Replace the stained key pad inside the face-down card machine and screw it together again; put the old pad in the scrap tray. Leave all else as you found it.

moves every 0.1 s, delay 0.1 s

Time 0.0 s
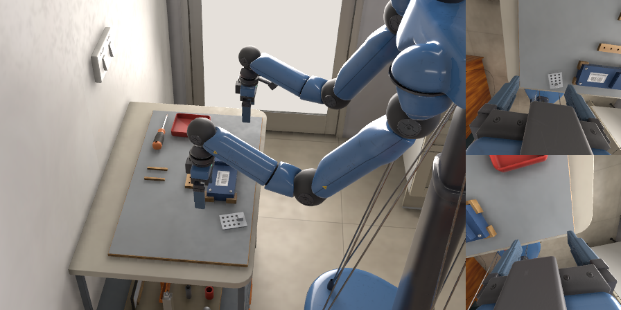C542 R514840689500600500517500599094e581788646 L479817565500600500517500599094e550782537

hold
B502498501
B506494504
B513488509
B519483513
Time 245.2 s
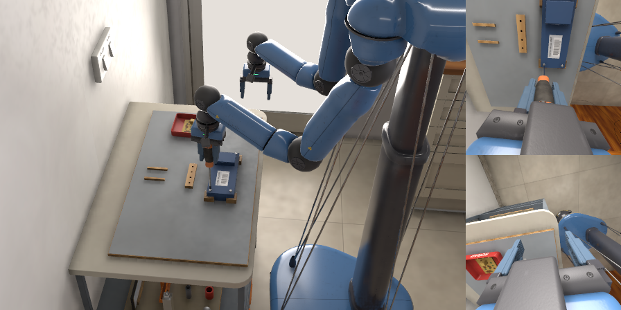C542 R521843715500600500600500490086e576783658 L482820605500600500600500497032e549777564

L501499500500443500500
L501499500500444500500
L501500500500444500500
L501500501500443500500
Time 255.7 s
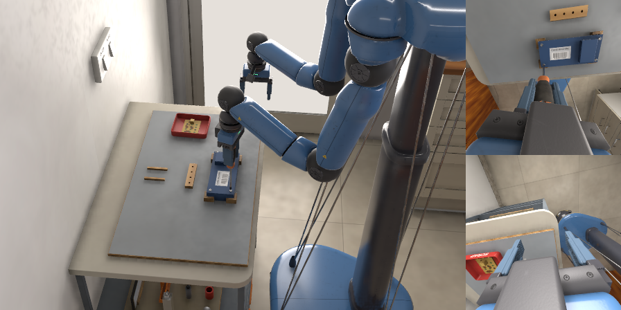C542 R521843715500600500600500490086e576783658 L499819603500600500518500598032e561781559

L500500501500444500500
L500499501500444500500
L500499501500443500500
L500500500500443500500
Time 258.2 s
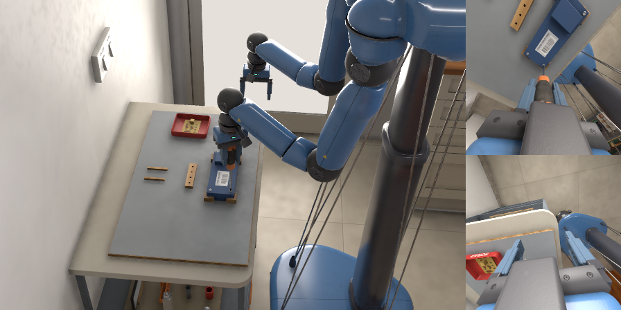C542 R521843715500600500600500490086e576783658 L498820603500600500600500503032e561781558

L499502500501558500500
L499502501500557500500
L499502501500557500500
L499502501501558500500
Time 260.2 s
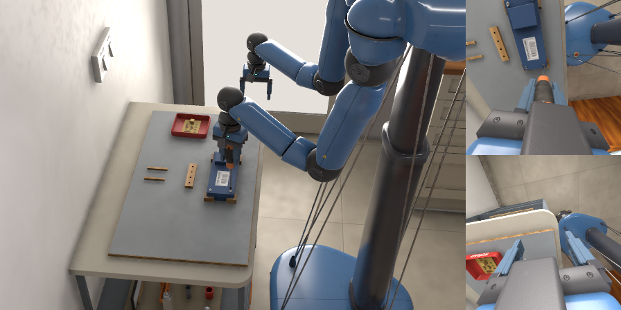C542 R521843715500600500600500490086e576783658 L498819603500600500599500487032e561781558

L501500500500443499500
L501500500500443499500
L501499500500444500500
L501499501500444500500
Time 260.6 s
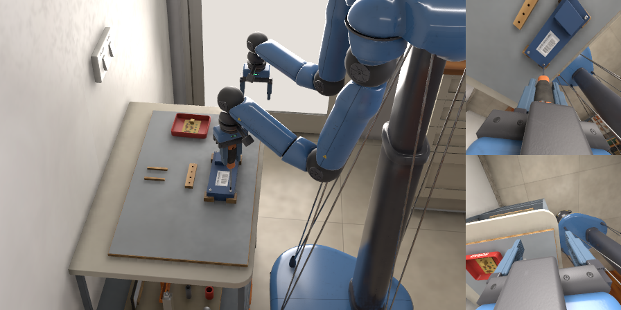C542 R521843715500600500600500490086e576783658 L498819603500600500581500559032e561781558

L501500501500443500500
L501500501500443500500
L500500501500444500500
L500499501500444500500
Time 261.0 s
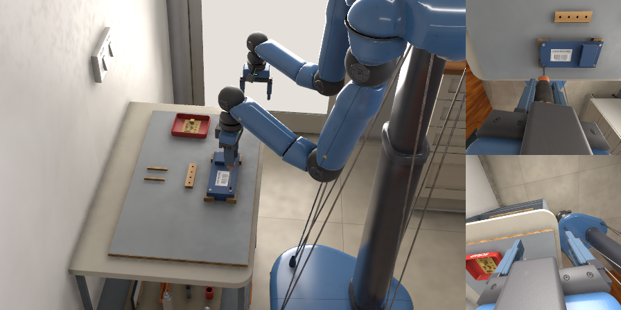C542 R521843715500600500600500490086e576783658 L499819603500600500507500600032e561781558

L500499501500443500500
L500500501500443500500
L500500500500443500500
L499500500500447500500
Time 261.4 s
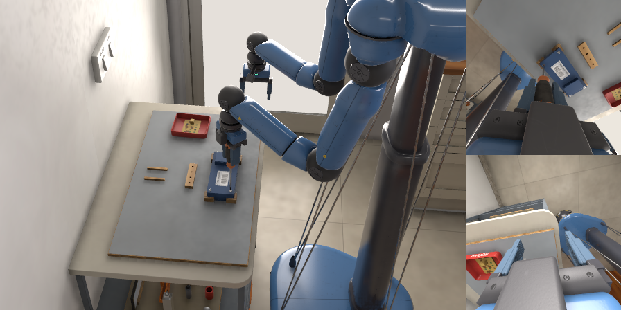C542 R521843715500600500600500490086e576783658 L499819604500600500421500561032e561781559

L499503500500468500500
L500506500500489500500
L501504500
hold
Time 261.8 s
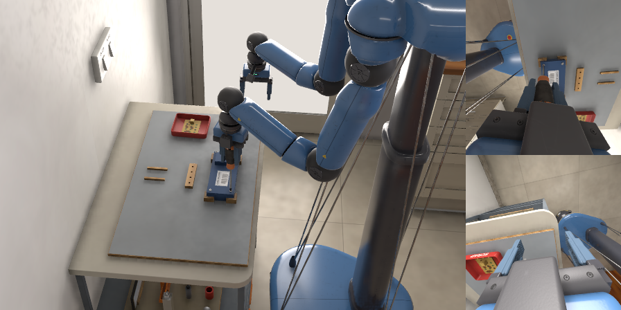C542 R521843715500600500600500490086e576783658 L498820604500600500407500536032e561781559

L500502500
hold
L500502500500505500500
L501502499500525500500
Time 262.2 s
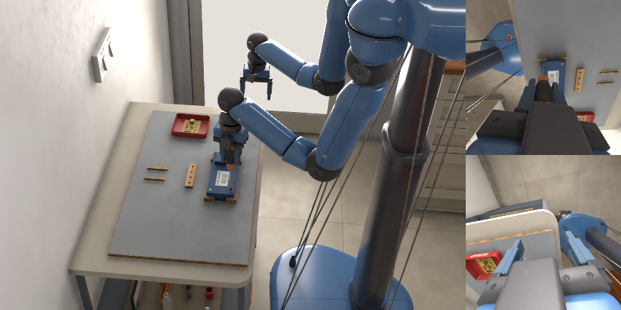C542 R521843715500600500600500490086e576783658 L498821604500600500408500539032e561781559

L501502499500546500500
L501502499500555500500
L500502499500557500500
L500502499500558500500
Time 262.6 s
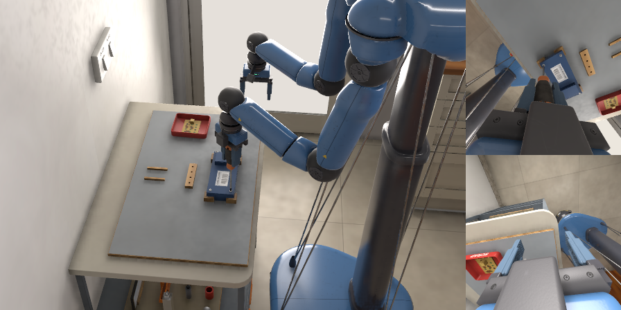C542 R521843715500600500600500490086e576783658 L499821604500600500450500587032e561781559

L500502499500558500500
L500502499500558500500
L500502499501558500500
L499502499501558500500
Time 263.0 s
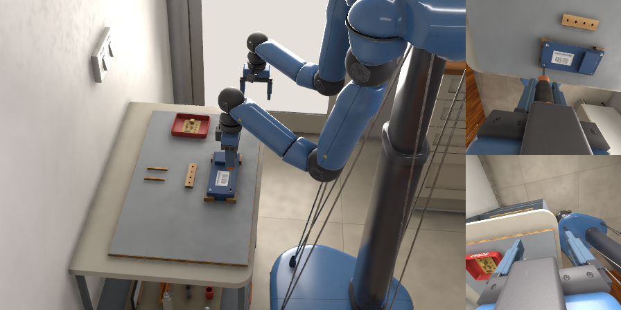C542 R521843715500600500600500490086e576783658 L499821603500600500534500594032e562781558

L499502499500558500500
L499502499500557500500
L499502500500557500500
L499502500500558501500
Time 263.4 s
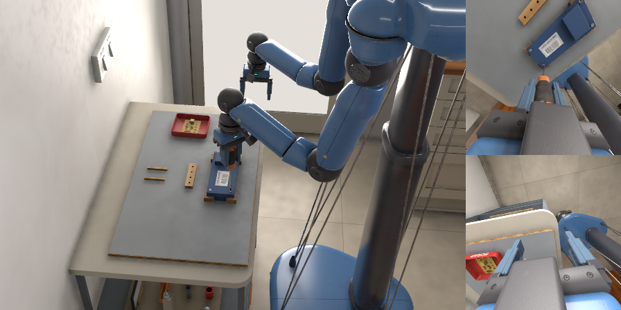C542 R521843715500600500600500490086e576783658 L498821603501600500594500535032e561781559

L499502500501558501500
L499502500501558500500
L499502500500557500500
L500502501500557500500
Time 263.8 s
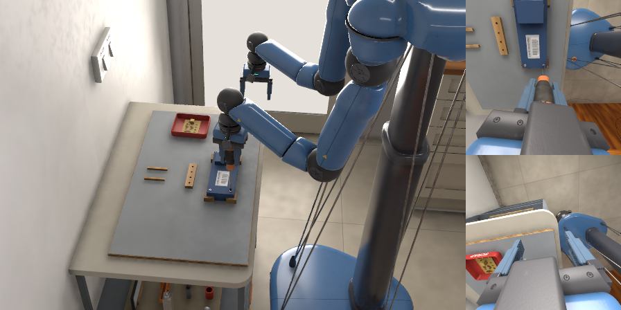C542 R521843715500600500600500490086e576783658 L498821603500600500581500442032e561781559

L500502501500558500500
L500502501501558500500
L500502500501558500500
L500502501501558500500
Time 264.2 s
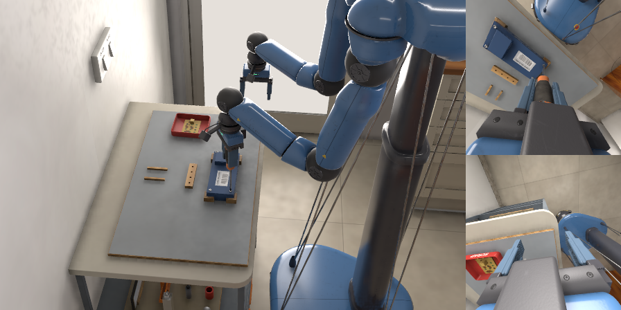C542 R521843715500600500600500490086e576783658 L498821603500600500518500402032e561781559

L500502501500553500500
L500498501500533500500
L500495500500509500500
L500495499500479500500
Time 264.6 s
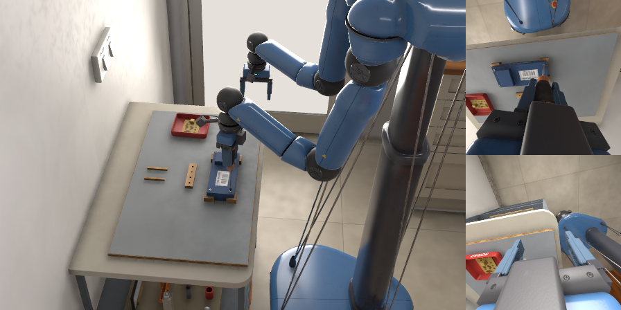C542 R521843715500600500600500490086e576783658 L498820604500600500459500409032e561781559

L500498499500455500500
L501499499500446500500
L501499499500444500500
L500499499500443500500
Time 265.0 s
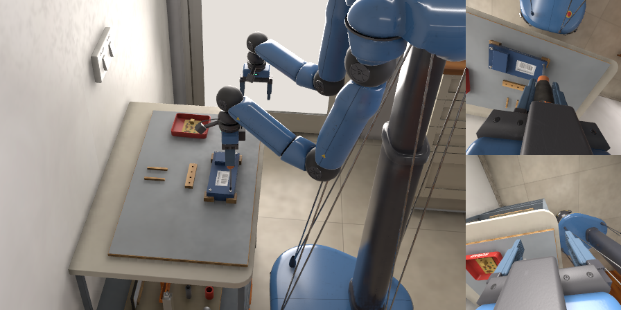C542 R521843715500600500600500490086e576783658 L498819603500600500524500403032e561781559

L500500499500443500500
L501500500500444500500
L501500500500444500500
L501499500500443500500
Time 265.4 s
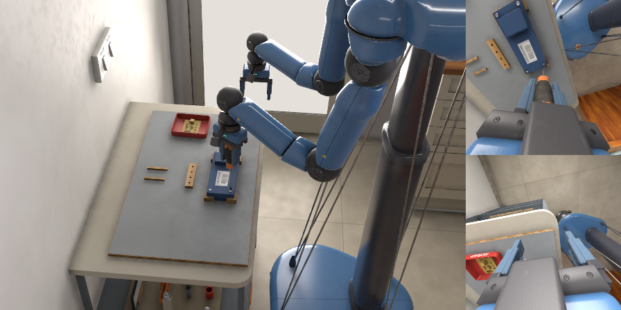C542 R521843715500600500600500490086e576783658 L498819603500600500590500456032e561781558

L501499499500443500500
L501500500499444500500
L501500500500444500500
L501499500500443500500
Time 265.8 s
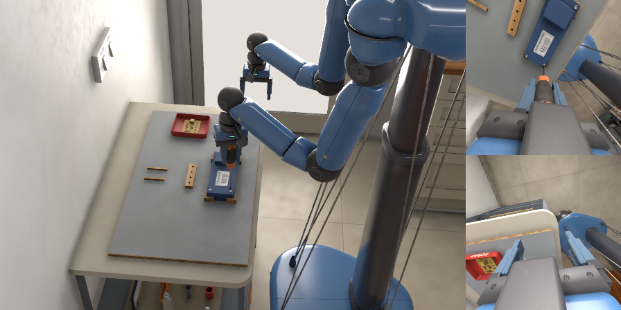C542 R521843715500600500600500490086e576783658 L498819603500600500592500540032e561781558

L501499500500443500500
L501500501500443500500
L501500501500444500500
L500500501500444500500
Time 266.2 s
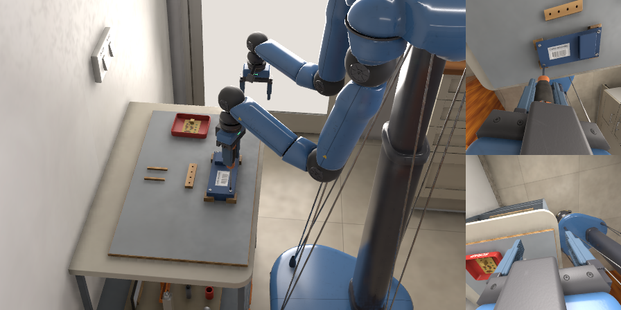C542 R521843715500600500600500490086e576783658 L499819603500600500518500598032e561781558

L500499501500444500500
L500499501501443500500
L500499501501443500500
L500500500500443500500
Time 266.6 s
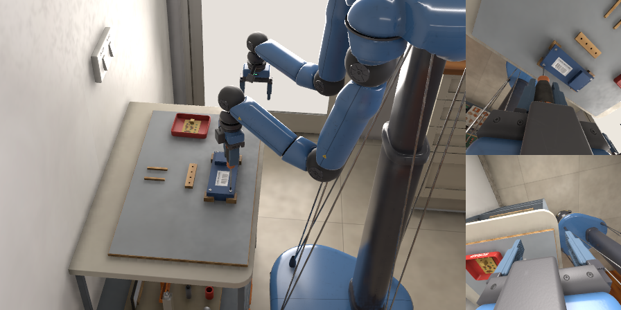C542 R521843715500600500600500490086e576783658 L499819604500600500445500583032e561781559

L499500500500448500500
L499503501500468500500
L500506500500489500500
L501505500
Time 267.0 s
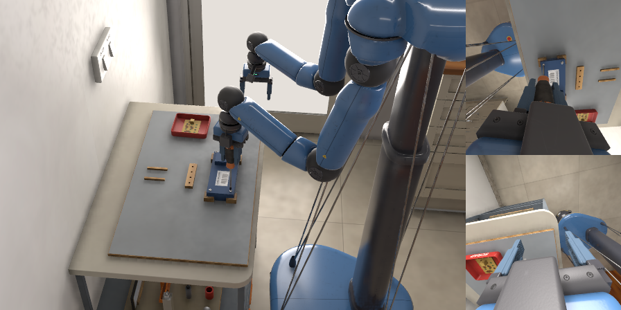C542 R521843715500600500600500490086e576783658 L498821604500600500407500537032e561781559

hold
L500502500500500500500
hold
L500502500500504500500
